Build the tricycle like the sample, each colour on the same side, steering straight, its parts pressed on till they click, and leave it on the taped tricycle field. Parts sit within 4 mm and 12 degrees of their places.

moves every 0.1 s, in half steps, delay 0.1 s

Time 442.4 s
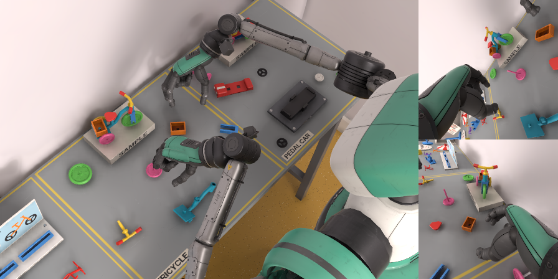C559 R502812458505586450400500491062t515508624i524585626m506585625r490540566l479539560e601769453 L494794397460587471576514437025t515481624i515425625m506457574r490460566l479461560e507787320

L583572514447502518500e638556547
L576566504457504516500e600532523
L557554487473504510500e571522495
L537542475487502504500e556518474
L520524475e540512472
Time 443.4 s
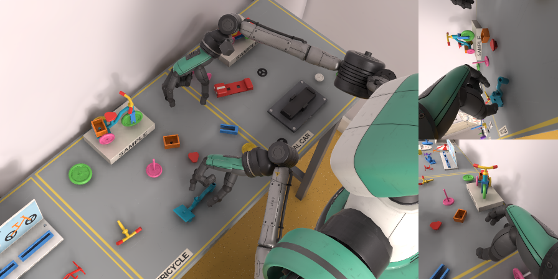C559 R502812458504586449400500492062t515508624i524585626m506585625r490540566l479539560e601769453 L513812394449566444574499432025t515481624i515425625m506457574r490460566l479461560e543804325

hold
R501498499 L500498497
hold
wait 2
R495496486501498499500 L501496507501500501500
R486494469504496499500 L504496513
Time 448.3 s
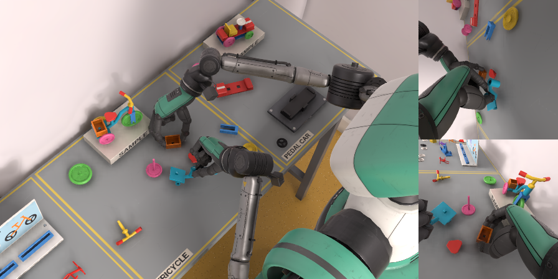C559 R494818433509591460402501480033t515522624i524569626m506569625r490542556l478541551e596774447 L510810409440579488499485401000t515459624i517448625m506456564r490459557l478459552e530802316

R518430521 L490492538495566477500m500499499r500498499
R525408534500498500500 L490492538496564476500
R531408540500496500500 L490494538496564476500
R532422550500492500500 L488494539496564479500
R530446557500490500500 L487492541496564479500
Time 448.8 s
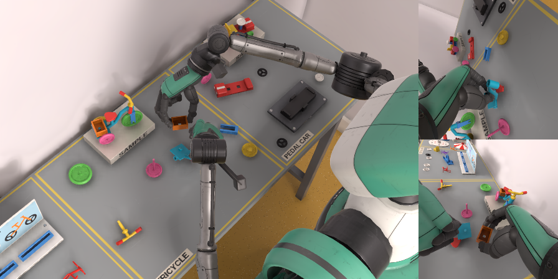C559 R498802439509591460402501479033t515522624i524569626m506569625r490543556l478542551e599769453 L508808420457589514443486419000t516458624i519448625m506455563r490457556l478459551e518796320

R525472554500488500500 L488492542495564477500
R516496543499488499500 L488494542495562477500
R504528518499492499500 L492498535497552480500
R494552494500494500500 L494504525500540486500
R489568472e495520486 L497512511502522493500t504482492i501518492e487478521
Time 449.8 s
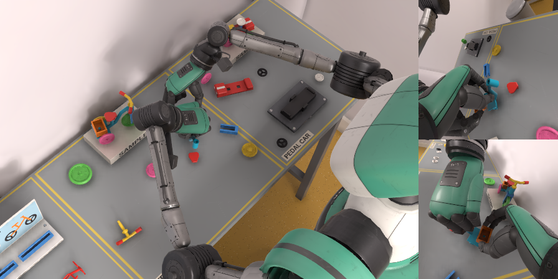C559 R501809445513591461405501469033t515522624i524569626m506569625r490543556l478542551e598769452 L506810432491596528405500470000t515459624i517447625m506455563r490457556l478459551e508783338

R504502496500506500500t502525493i498486496m500488496l500500501 L499502499504500496500t504489496i502510496
R509508492499512501500t504538486i497480493m500482492r500500501 L497504497510500490500t505483493i503515493m500500501
R511510489497514503500t504541483i497478492m499480491 L497506497513500487500t505481492i503517492
R510508490497512503500t504542483m499480491 L500506497513498487500
R506504494m499480492r500500499 L499504499509498492500i501517492m500500499
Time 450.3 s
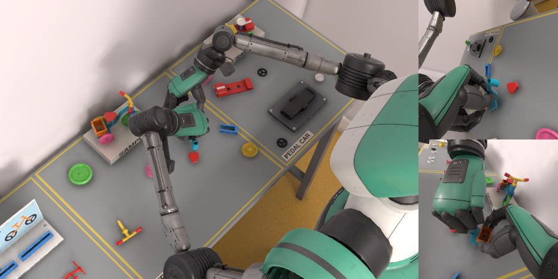C559 R502811443510591460403500475032t515522624i523569625m507569625r490543557l478542551e602771452 L506811432496594533405507470000t516458624i519448625m506455563r490457556l478459551e509785336

Ri498478493 Lt503478490i501522489
Lt504474488i502525487
Lt504481492i501518491
Lt505482493i502516493
R501500499 Li503516493
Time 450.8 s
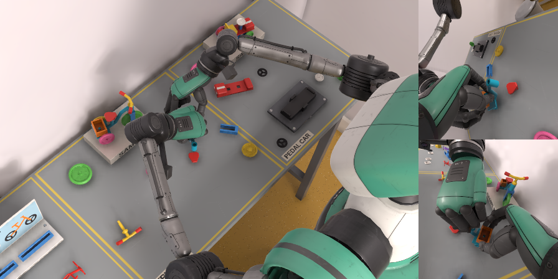C559 R503811443508591459402499478032t514522624i524568625m507569625r490543556l478542551e604772453 L506812432500593536406512469000t515458624i517449625m506455562r490457556l478459551e510786335

R501502499497504500500
R501504499496508501500 Li499519491
R503508500496508501500 Li501518492
R500514500t506542482l501500499
R499518499
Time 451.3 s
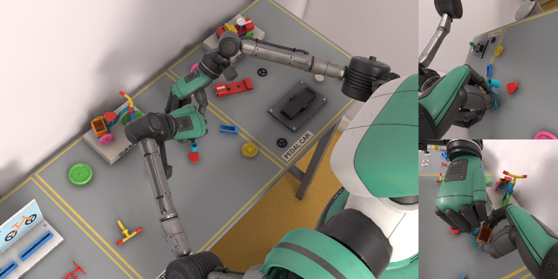C559 R503812442506590457402498482032t514522624i524568625m507569625r490543556l478542551e606773452 L506811432500593536406512469000t516458624i519448625m506455562r490457556l478459551e510786335

R500520500 Lt504477490i501521489
R501526499 Lt504473487i502525486
R501532499 Lt505469484i503528484
R500538497 Lt507466481i506530482
R501542496 Lt509463478i508533479
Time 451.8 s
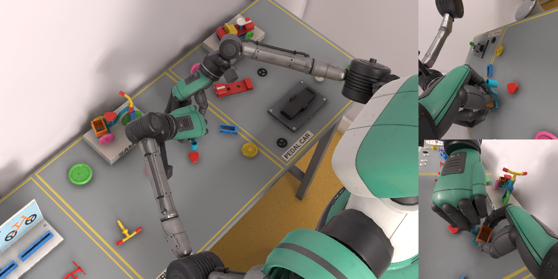C559 R503814443505590456402497483031t517522624i524568625m507568625r490543556l478542551e606774452 L506811432499593537406511469000t515458624i517449625m506455562r490457556l478459551e510786335

R501538496 L500502500t509462476i508534477
hold
R503532494 Li508536476
R503522494 Lt509462477
R504510496
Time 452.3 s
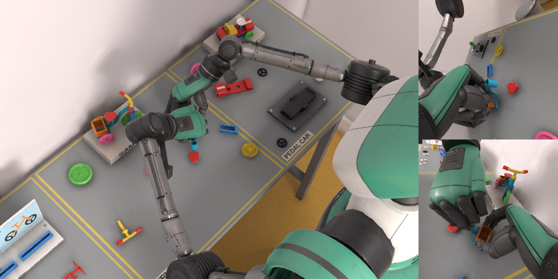C559 R503815443505590456402497483031t519522624i525569625m507568625r490543556l478542551e605774451 L506811432499593537406511469000t515458624i517449625m506455562r490457556l478459551e510786335

R503502497 Lt506462477
R503498497
R503498497
Lt505463478
hold
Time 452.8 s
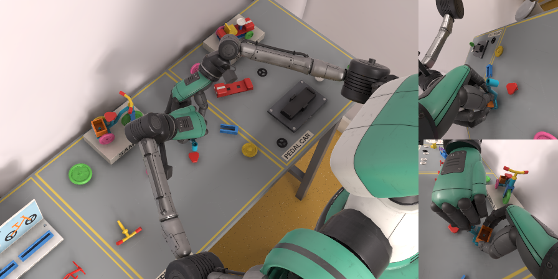C559 R503815442506590456402498483031t517522624i524569626m507568625r490543556l478542551e606774452 L506811432500593536406512469000t515457623i517449625m506455562r490457556l478459551e510786335

Lt505464478
Lt502480491i503520490
Lt500501500i500501500
Li500499500
L500500500t499501500i499499500
Lt500501499i499498499
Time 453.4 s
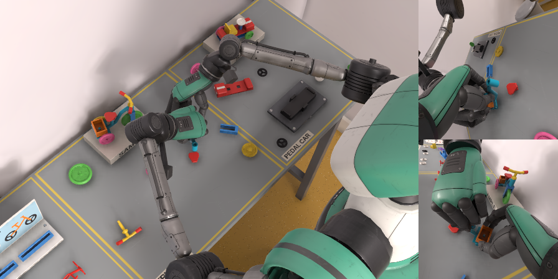C559 R503815442505590457401498483031t517522624i524569626m507568625r490543556l478542551e606774452 L506811432500593536406512469000t515459624i517447625m506455562r490457556l478459551e510786335

Lt500502500
Lt500509500i498490500m500501504r500502503l500500502
Lt500513501i498486500r500503504l500501503
Rt505541483m498479491 Lt500510501i498486500m500501508r500502506l501502506
L500498500i499493500m500500505
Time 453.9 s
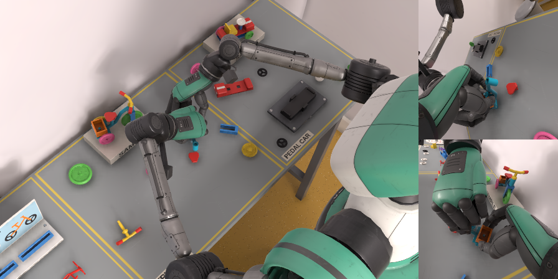C559 R503815442506590456402498483031t516522624i524569626m507568625r490543556l478542551e606774452 L506811432499593536406511469005t515467624i515438625m506456565r490459558l478459553e510786335

Lt500501500i500500501m500499504l500500503
Li500503501m500500502r500500502l500500502
R500494500 L501488499m500500502r500500502l500500502
R500486500 L501466496m500500502r500500502
R499480501504506499500 L494446491501498499500m500500502r500500502
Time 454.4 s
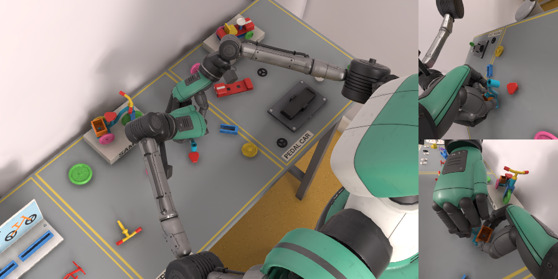C559 R503815442506590456402498483031t517522624i524569626m505568625r490543556l478542551e606774452 L506811432500593536406512469012t515472624i515433626m507456572r490460564l478460558e510786335

R496480501511516497500 L486438483503494497500
R493484498523528495500 L467446466510486496500m500500501
R490488498534542492500 L441464448517474492500m500500501
R487492498540550489500 L420486435523466489500
R484494498543552489500 L413500431526462489500
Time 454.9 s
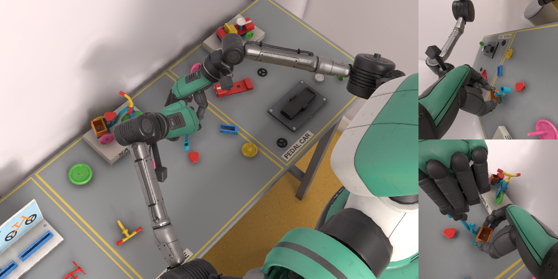C559 R502811443503595470400503501031t518522624i524569626m505568625r490543556l478542551e609772454 L499798426498590543409517461012t515472624i515434626m507456574r490460566l478460559e507786328

R483498500543554489500 L413510431526460489500
R483498500543554489500 L415520432524460488500
R486500500538550491500e445494481 L423526441521466490500
R489504500531540492500 L441528454516474493500
R493512501521526496500 L465522473510484496500
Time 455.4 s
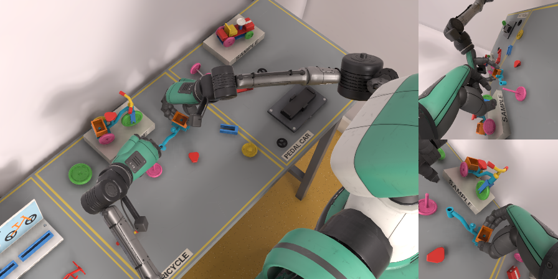C559 R498810444506600504412503547031t518522624i524569626m505568625r490543556l478542551e600770452 L477800409490580559429536439012t515472624i515434626m507456574r490460566l478460559e513793308

R496516501 L486510488504492499500
R500518500
hold
Rt502542483i497477492m501480491
L500500500
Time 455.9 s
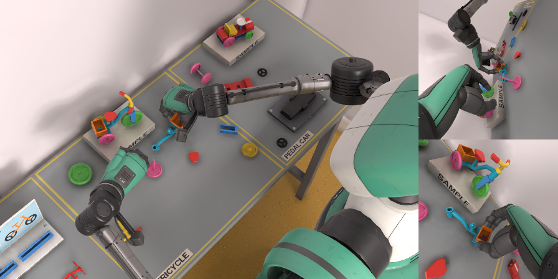C559 R497814445508599513418499557031t518522624i524569626m505568625r490543556l478542551e596771449 L472803406487577562435540436012t515472624i515434626m507456574r490460566l478460559e516794305

hold
hold
hold
Rt501522494i499488497m499490496
R500498500t501500500i500500501m500499500
Rt500499500i500501500m500501500
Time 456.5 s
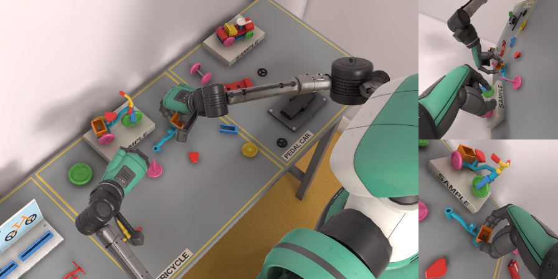C559 R497814445508599513418499557032t517522624i523569626m507568625r490543556l478542551e596771449 L472803406487577562435540436012t515472624i515434626m507456574r490460566l478460559e516794305

Rt500499500i500501500m500501500
Rt500499499i500502499m500502499
Rt500499500i500503500m500503500
Rt499494500i500508500m500509500r500500503l500499503
Rt499492500i500510500m500511500r500499503
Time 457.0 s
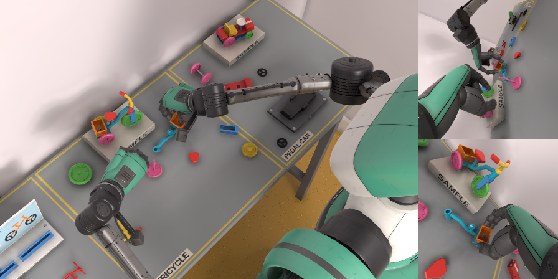C559 R497814445508599513418499557038t517518624i523572626m507571625r490543556l478542551e596771449 L472803406487577562435540436012t515472624i515434626m507456574r490460566l478460559e516794305

Rt498494500r500498507l501498506
Rt499498500m499504500r500499504l500499503
Rr500499503
Rr500500502l500500502
R501494499
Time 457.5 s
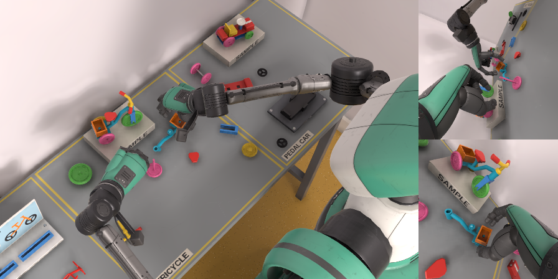C559 R497814445508599513418499557055t515512624i523582626m506582625r490541562l478540556e596771449 L472803406487577562435540436012t515472624i515434626m507456574r490460566l478460559e516794305

R501486499r500500502
R500478500r500500502l500500502
R499470499
R499470499r500500502
R500476497l501500501
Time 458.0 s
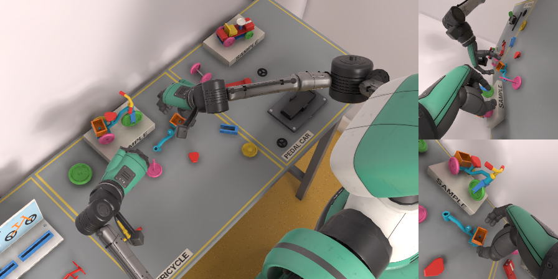C559 R497809445508599513418499557055t515512624i523582626m506582625r490541565l478539559e596770450 L472803406487577562435540436012t515472624i515434626m507456574r490460566l478460559e516794305

R501486499
hold
R500498500
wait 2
Ri500501500m500499500
Rt500494501i499507501m499490497
Rt499486501i495515500m499471480
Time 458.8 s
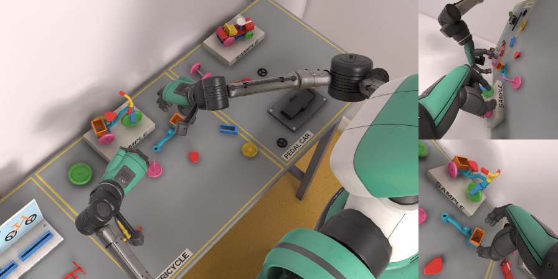C559 R497806444508599513418499557055t515512624i523583626m506581625r490541566l479539560e595769450 L472803406487577562435540436012t515472624i515434626m507456574r490460566l478460559e516794305

Rt500480499i494520498m500465461
Rt500482498i494516497m501476457
Ri496509498m501490471
hold
Rm500499495
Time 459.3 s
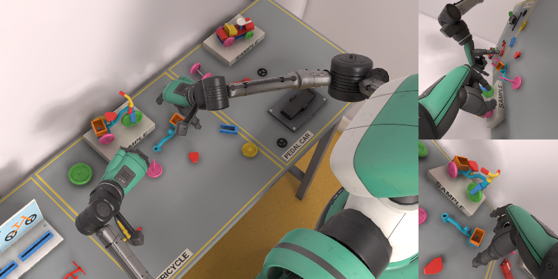C559 R497806444508599513418499557072t515488623i516606624m506544577r490541566l479539560e595769450 L472803406487577562435540436012t515472624i515434626m507456574r490460566l478460559e516794305

Rm500500498
R500494500t500505502i500495502 L500492497t500505500i500495500
R499482499t500511502i500489502 L501478496t500511500i500490500
R507476496500498500500t500511501i500489501 L508468500t500511500i500489500
R520478492499494499500t500511500i500488498 L520468509503496500500t500508500
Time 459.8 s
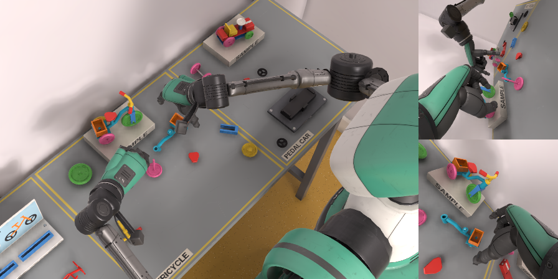C559 R497804444508599513418499557060t515495625i515597626m506543574r490541566l479539560e595769450 L473800405487577562435540436022t515479624i515427626m507456574r490460566l478460559e516794305

R544490485497486500500t500509495i500489491 L539478532506492497500
R570506480493478501500t500510489i500487484e573508529 L557496559509488497500
R588518476491472503500t501512484e597508534 L571510579510486496500
R594524473490470501500t501513495i500494500m500500499r500500499l500500499 L578516586510484496500
R595524472490470501500t499501497i500500498m500501500l500499500 L579520585510484496500
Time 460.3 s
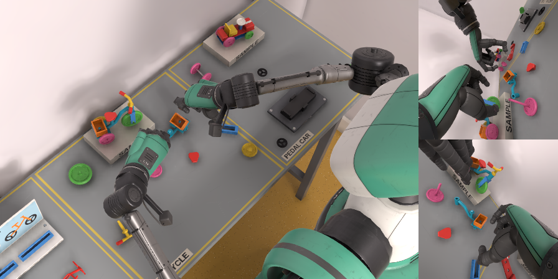C559 R512804439505599510409500542033t516513612i515579610m506543574r490541566l479539560e608769456 L485798418483574565442546433030t515484624i515422626m507456574r490460566l478460559e521797308

R594524470490470501500t499501498i500499499 L578522583511484497500
R594524470490468501500t500510494i502489494m500500498r500500498l500500498 L568526576511486497500e542516526
R595524472490468501500t500498498i500501497m500499500r500500501l500501500 L554528562509488497500e524508516
R584524474490472501500t500499500i500500499r500500501 L532532541506492497500e503500503
R567524480493478501500t500494498i499506499m500500501l500500501 L514532523e492496497
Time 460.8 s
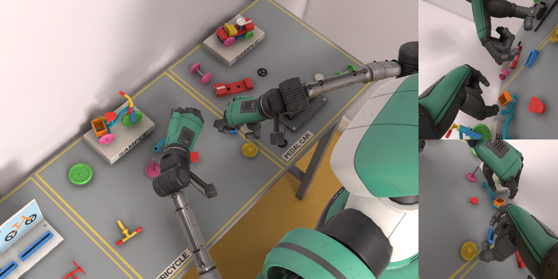C559 R536811432501600502401501516025t515519609i516574608m506543573r490540565l479539559e636767460 L502804437477569569452553430030t515484624i515422626m507456574r490460566l478460559e532802315

R543524486494486500500 L500524508
R518524493i500502499 L497514503
R504518499
hold
hold
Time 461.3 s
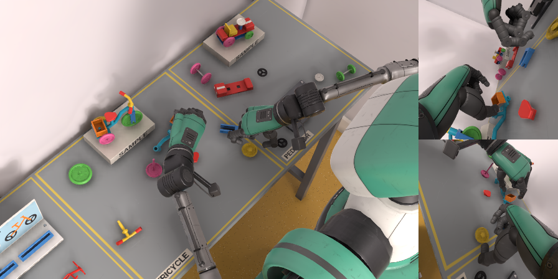C559 R544816429501600499400501508031t516515607i516578607m506543574r490541566l478539560e647764459 L502808439477569569452554431030t515484624i515422626m507456574r490460566l478460559e531802315

R500500500
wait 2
R500512500 L499510501t500496500i500504500
R500522500501500499500 L497520506t500494500i500506500
R499528499 L497526508t500494500i500507500
R497528500 L497524511t500495500i500507500
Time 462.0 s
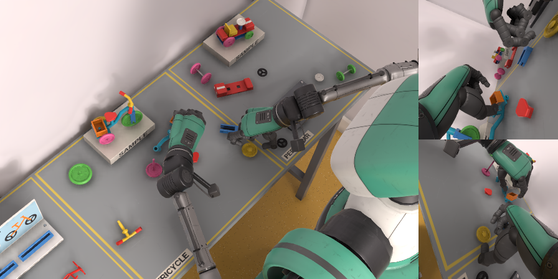C559 R544818429501600500400501508031t516515607i516578607m506544574r490541566l478539560e647765459 L502810440477569569452554431025t515481624i515425626m507456574r490460566l478460559e531802315

R499524501501500501500 L498520510t500496500i500507500
R500514500 L500512506t500496500i500507500
R501506499 Lt500496500i500507500
L500502500499500501500t500495500i500503499
R500500500 Lt500498500i501505499
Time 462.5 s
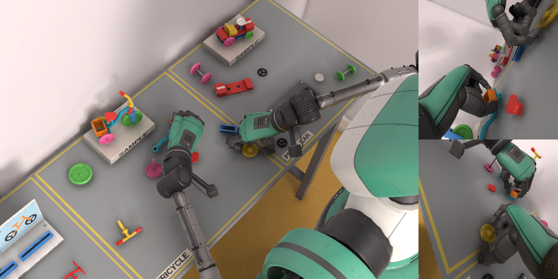C559 R543823429501600500400501508031t516515607i516578607m506544574r490541566l478539560e647767458 L502814442477569569452554431015t515475625i515434626m507456574r490460566l478460559e531802316

Lt501494498i502510497m500500499r500500499
Lt501490497i502514496m500500497r500500497l501500497
Lt501489497i502515496
Rt501505499i501495500 Li502514496m500500497r500500497
L499502499501500499500i502513496m500500497r500500497l501500498
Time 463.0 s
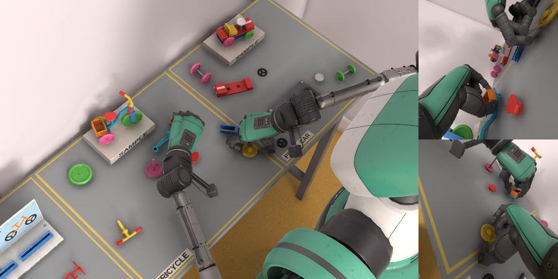C559 R543823429501600500400501508031t516515607i516578607m506544574r490541566l478539560e647767458 L502814442477569569452553430013t515474624i515436626m507456572r490460563l479460557e531802316

R499500499499500499500i501495500 Lm500500497l500500498
Rt500504500i500495500 Lm500500497r500500497l500500498
Rt500503500i500495500
Ri500495500 Lm500500497r500499497l500499498
Rt500499500i500499500
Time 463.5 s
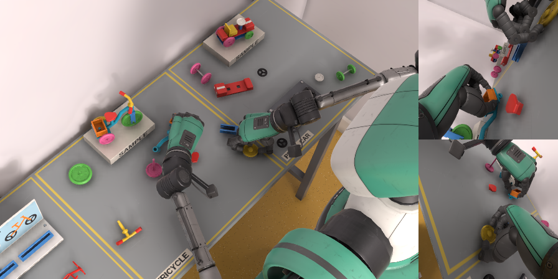C559 R543823429502600500400502508021t516521607i517571608m506544574r490541566l478539560e646767458 L502815442477568569452554431013t515474624i515436626m507456567r490460559l479460554e531802316

Rt500502499i500497498m500500498r500500498l501500498 Lm500500497l500499498
R501494501t500505498i501495497m500500497r500500497 L503490503m500500497r500499498
R501484501i501495498m500500497l501500497 L507468507
R496470501500496500500t500506498i501493498m500500497r500500497 L507444510499498496500e487496510
R487458501500488500500t500504499i501494499m500500497r500500497l501500497 L507430507499494487500m500499499r499498499l500499499e477492505
R474454505500476500500t500502499i500496499m500500497 L500428497498488475500
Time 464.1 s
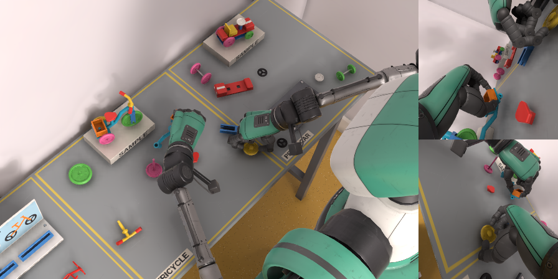C559 R543821430502600500400502507021t516521606i517571608m506544571r490540563l479539557e646766459 L503809443477569569453554430013t515474624i515436625m507456563r490458556l478459551e530801317

R459454509500462500500m500500497r500500497l500500498 L492432486496480459500e494498503
R447454512499452501500r499501498l500501499 L485440479495474449500e500500500
R443452513499448501500 L482446476495472443500e496498496
R450456512499454501500t500503499i501495499m500501499l500501499 L479452473495472441500e497498497
R463466508499464501500t500504499i501494498m500501498r500501499 L478458469495474441500e503502500
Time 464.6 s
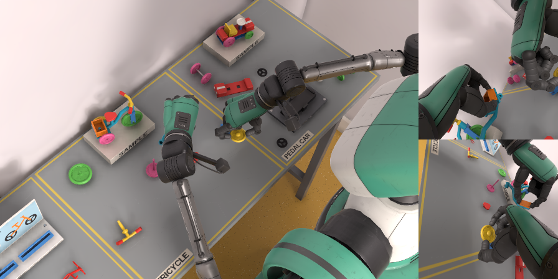C559 R532809432501600500404501474021t517521607i517571608m506544567r490541559l479540554e636762462 L501793439492577563488562423014t515474624i515436625m507455562r490457555l478458551e528801318

R477480505500478500500r500501498l500501498 L475466466495474443500e497500491
R490490501500490500500t500505498i501493497m500500498r500501498 L472474463495472443500e499500490
Rt500503498i501495498r500501498 L468482459494472442500e509504494
Rt500502499i501496499r500501500 L467490454494472442500e516506496
Rm500500501r500500501l500500501 L465496453495472443500e500500480
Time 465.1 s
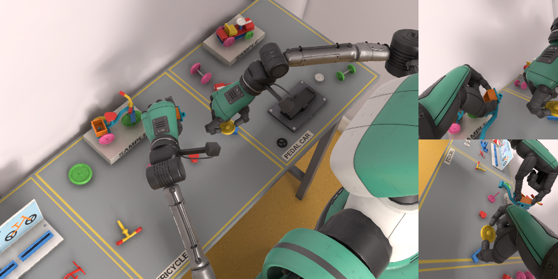C559 R527804433501600500410501456022t517521607i517571608m506545564r490542557l478541552e629762463 L495785430518577561537552423014t515474624i515436625m507455562r490457555l478458551e528801316

Rm500500502l500499502 L463502450495472443500e495498474
Rt499502499r500499501 L458510446494472442500e503502480
R500500500 L457514444494472442500e513504490
L461520449495476449500e514504492
L465528453495480457500
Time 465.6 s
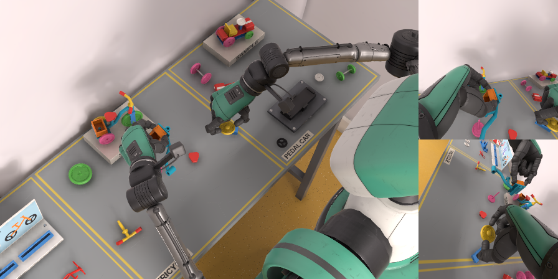C559 R527804433501600500410501457022t516521607i517571608m506544566r490541559l478540553e629761463 L486786417539565565574519436014t515474624i515436625m507455562r490457555l478458551e530802312

L471536464496486473500
L481540477499494487500
L489534489
L497518494
L499504499499500501500
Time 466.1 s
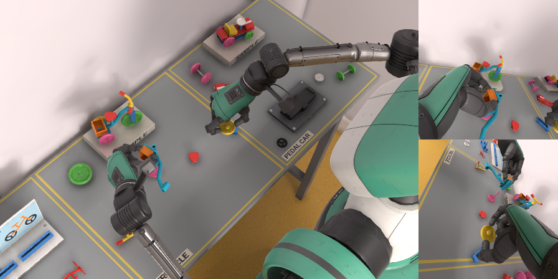C559 R527804433501600500410501457022t516521607i517571608m506544566r490541559l478540554e629761463 L479794409546557568583500444014t515474624i515436625m507455562r490457555l478458551e533802309

hold
hold
hold
L501508501
L500514503
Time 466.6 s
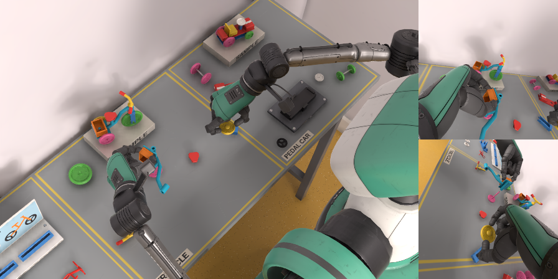C559 R527804433501600500410501457022t516521607i517571608m506544566r490541559l478540554e629761463 L479795409546558568583501444014t515474624i515436625m507455562r490457555l478458551e533802309

L500512503
hold
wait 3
L500500500499500499500
L500502500
L500506500
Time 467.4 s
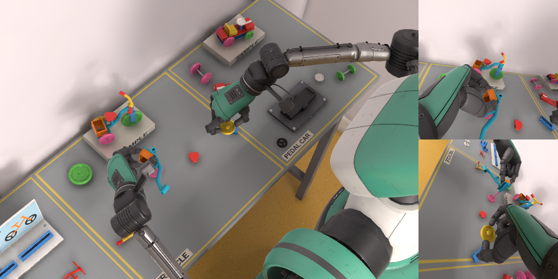C559 R527804433501600500410501457022t516521607i517571608m506544566r490541559l478540554e629761463 L479797409546558568583500444014t515474624i515436625m507455562r490457555l478458551e534803309

L501510499
L501512499
L500512500
L500512500
L500510500
